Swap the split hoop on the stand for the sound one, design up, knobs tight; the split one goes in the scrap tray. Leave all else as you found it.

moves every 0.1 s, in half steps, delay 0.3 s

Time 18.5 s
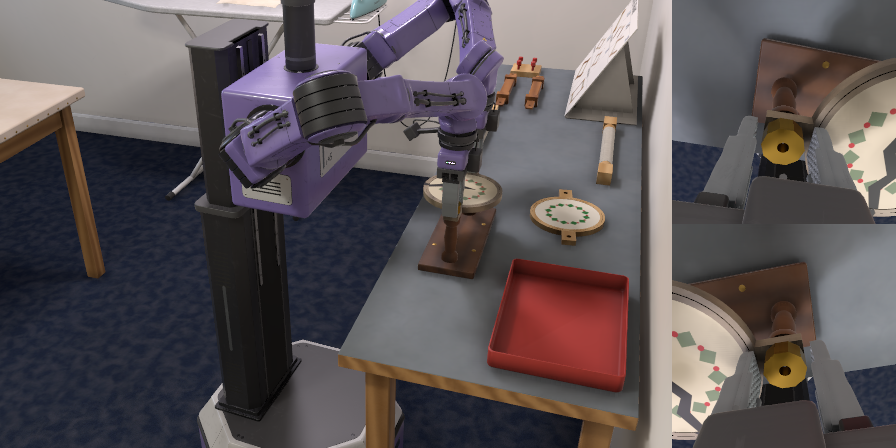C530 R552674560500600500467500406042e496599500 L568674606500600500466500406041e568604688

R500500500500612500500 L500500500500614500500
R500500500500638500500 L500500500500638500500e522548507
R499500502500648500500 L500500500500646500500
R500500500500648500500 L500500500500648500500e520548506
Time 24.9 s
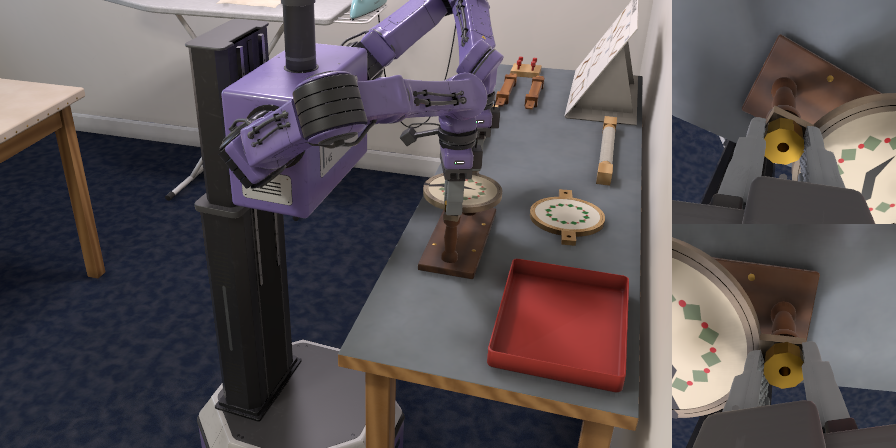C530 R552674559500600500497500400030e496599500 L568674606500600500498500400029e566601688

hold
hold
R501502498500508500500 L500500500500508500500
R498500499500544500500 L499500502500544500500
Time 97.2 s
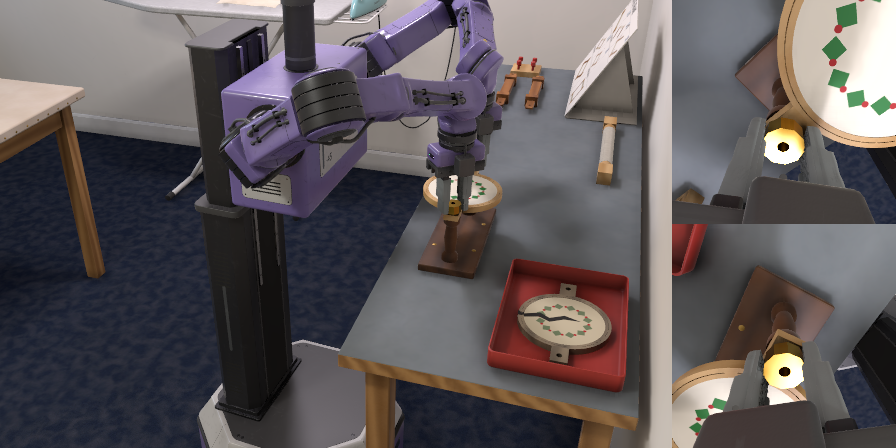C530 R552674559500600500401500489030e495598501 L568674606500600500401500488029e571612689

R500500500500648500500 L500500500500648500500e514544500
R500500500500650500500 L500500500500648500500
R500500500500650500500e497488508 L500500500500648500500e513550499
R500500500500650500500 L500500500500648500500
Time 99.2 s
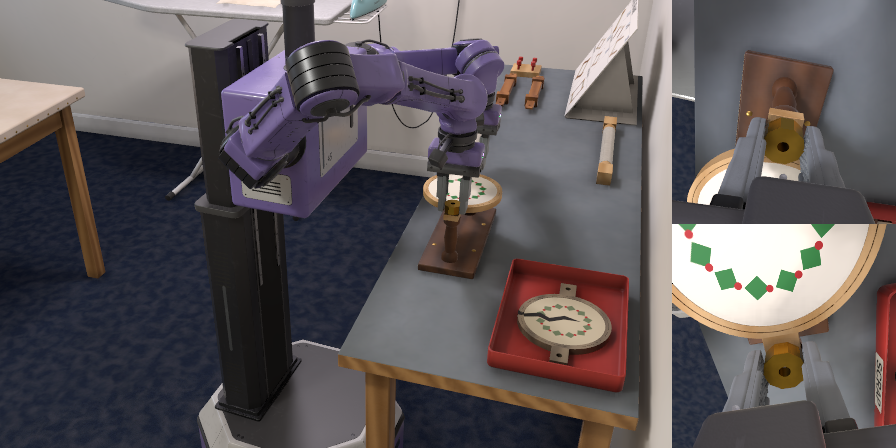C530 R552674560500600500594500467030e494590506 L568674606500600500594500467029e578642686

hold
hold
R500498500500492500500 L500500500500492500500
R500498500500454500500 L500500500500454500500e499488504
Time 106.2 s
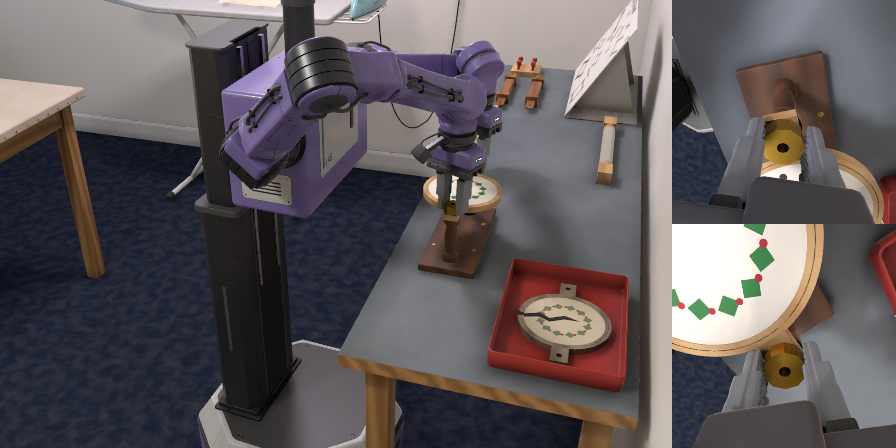C530 R552675560500600500573500432031e493589507 L568674606500600500574500432030e578646685

R500500500
hold
R502492501 L500492500
R500478500 L499478502
R495458497 L498458506
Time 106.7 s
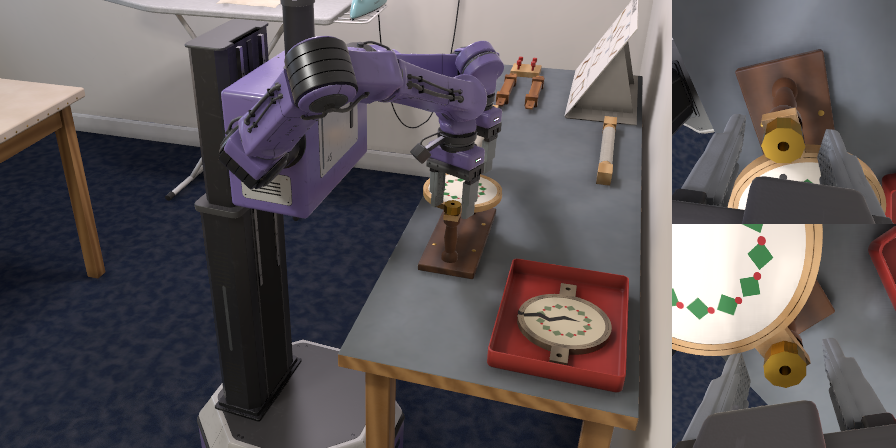C530 R552675559500600500572500431060e493589508 L568674606500600500573500431059e578646684

R490438493 L496438509
R482424490e472488498 L494426520e498448511
R474418485e446480490 L490418529
R466420479 L489420538
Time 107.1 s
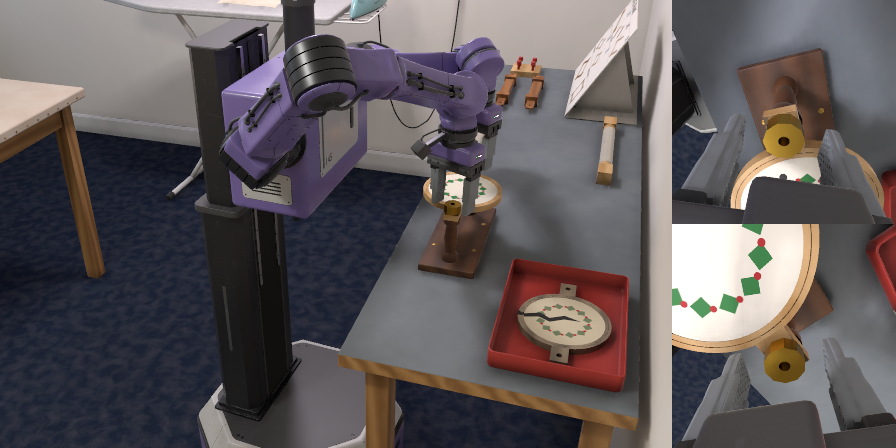C530 R551671559500600500572500431060e491588507 L568671606500600500572500431059e578642685

R461428476 L485428543
R459440475 L485440543
R462452477500500500500 L485452540
R474466482 L491466530
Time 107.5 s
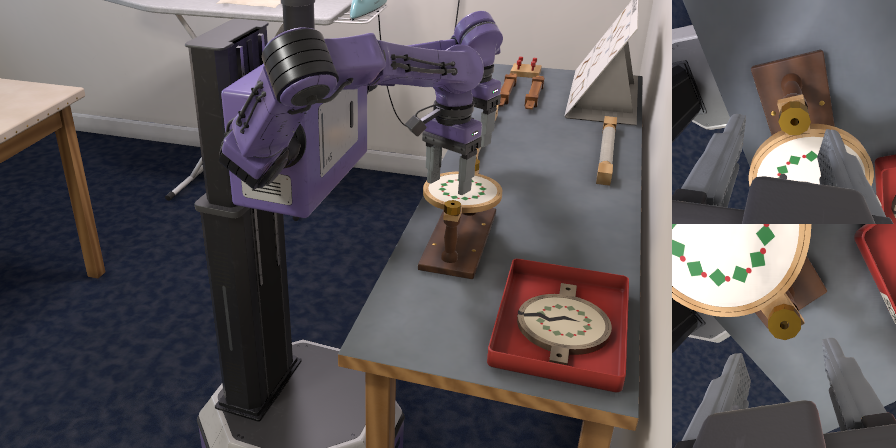C530 R547658557500600500572500431060e482585506 L567658611500600500572500431059e577633689

R485480490 L495480518
hold
hold
hold
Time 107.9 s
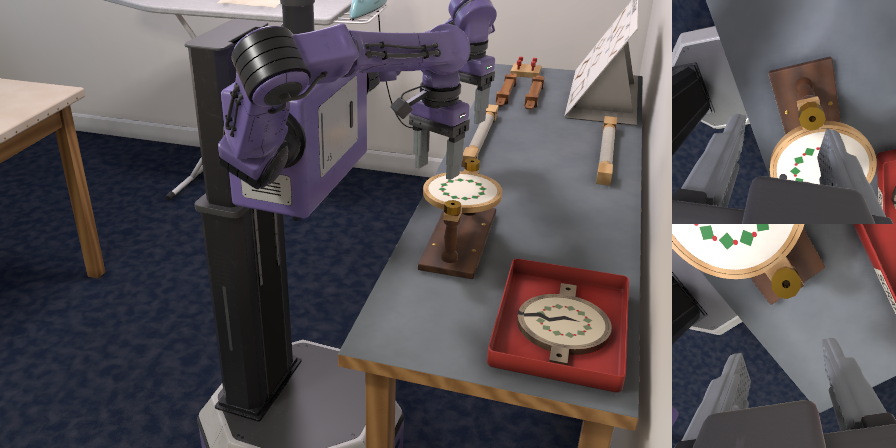C530 R542650553500600500572500431060e474585503 L564650617500600500572500431059e574628694

hold
hold
hold
hold
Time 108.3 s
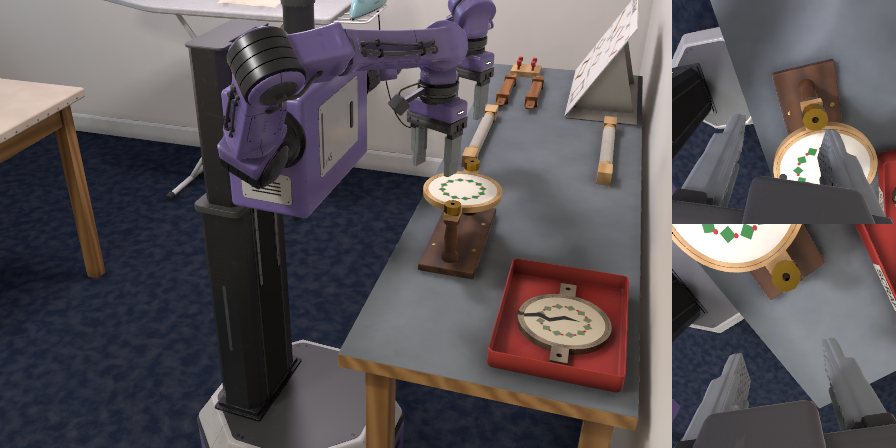C530 R541650553500600500572500431060e474585503 L564649617500600500572500431059e574628694

L500502500
hold
hold
hold
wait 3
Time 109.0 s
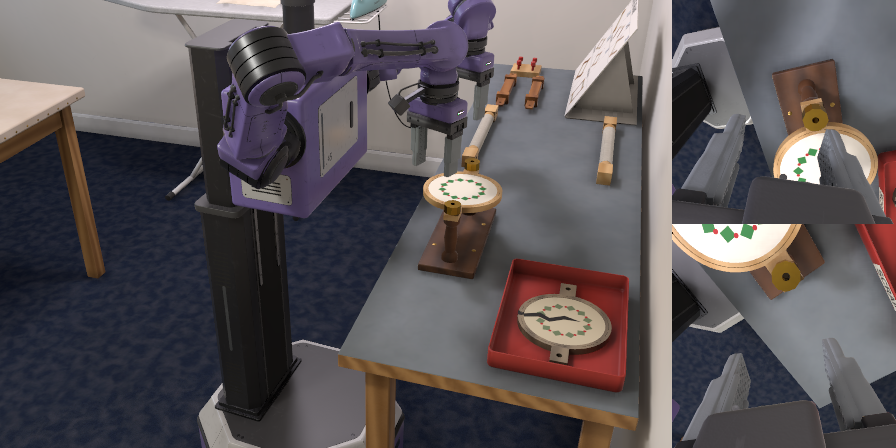C530 R541650553500600500572500431060e474585503 L564650617500600500572500431059e574628694

hold
hold
hold
hold
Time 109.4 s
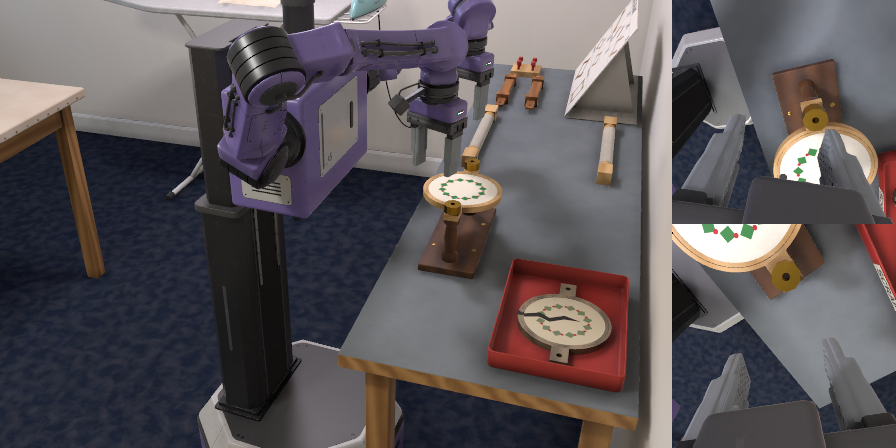C530 R541650553500600500572500431060e474585503 L564650617500600500572500431059e574628694

hold
hold
hold
hold
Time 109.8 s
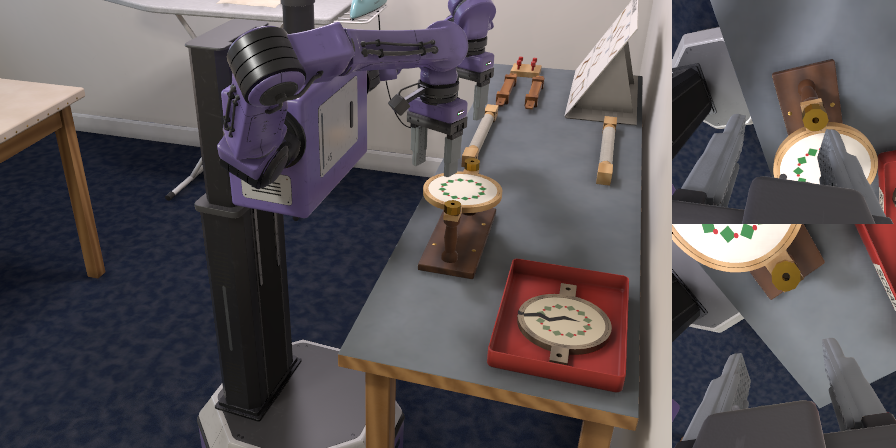C530 R541650553500600500572500431060e474585503 L564650618500600500572500431059e574628694

done
